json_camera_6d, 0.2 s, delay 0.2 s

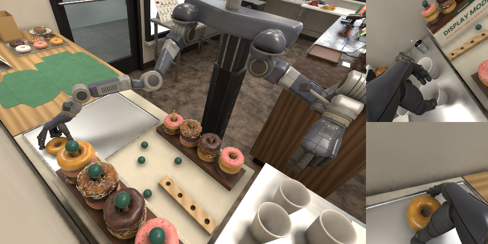R -518 95 800, 2 97 24, -98 8 -21, 96, tips 15 -12 123, 23 106 124, 6 106 126, -10 40 66, -22 39 59. L 330 110 559, -10 72 68, 65 -48 60, 39, tips 15 -20 125, 24 -74 125, 6 -74 125, -10 -40 66, -21 -39 59. Base. Camera 689, 9 -72 -68
{"right": {"position": [-0.518, 0.095, 0.800], "rotation": [0.220, 0.231, -0.948, -0.975, 0.076, -0.208], "gripper": 0.096, "thumb": [0.015, -0.012, 0.123], "index": [0.023, 0.106, 0.124], "middle": [0.006, 0.106, 0.126], "ring": [-0.010, 0.040, 0.066], "little": [-0.022, 0.039, 0.059]}, "left": {"position": [0.330, 0.110, 0.559], "rotation": [-0.757, -0.499, 0.421, 0.646, -0.477, 0.596], "gripper": 0.039, "thumb": [0.015, -0.020, 0.125], "index": [0.024, -0.074, 0.125], "middle": [0.006, -0.074, 0.125], "ring": [-0.010, -0.040, 0.066], "little": [-0.021, -0.039, 0.059]}, "base": [0.000, 0.000, 0.000]}

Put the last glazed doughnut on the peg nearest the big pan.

{"right": {"position": [-0.518, 0.096, 0.801], "rotation": [0.220, 0.230, -0.948, -0.975, 0.076, -0.208], "gripper": 0.089, "thumb": [0.015, -0.005, 0.124], "index": [0.023, 0.095, 0.126], "middle": [0.006, 0.099, 0.126], "ring": [-0.010, 0.040, 0.065], "little": [-0.022, 0.039, 0.059]}, "left": {"position": [0.330, 0.110, 0.559], "rotation": [-0.757, -0.499, 0.422, 0.646, -0.477, 0.596], "gripper": 0.039, "thumb": [0.015, -0.020, 0.125], "index": [0.024, -0.074, 0.125], "middle": [0.006, -0.074, 0.125], "ring": [-0.010, -0.040, 0.066], "little": [-0.022, -0.039, 0.059]}, "base": [0.000, 0.000, 0.000]}
